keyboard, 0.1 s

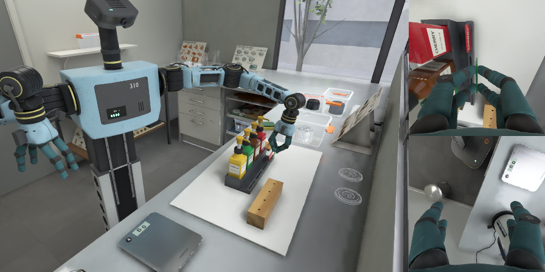R -404 364 544, 0 100 0, 97 0 -25, 112, tips 19 -66 131, 19 66 131, -19 66 131, -19 -66 131. L 321 541 960, -18 98 3, 84 18 -51, 0, tips 19 7 131, 19 -7 131, -19 -7 131, -19 7 131. Base. Camera 667, 0 45 89, 100 0 0

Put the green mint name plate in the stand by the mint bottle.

L> a15 f6 s16 j1
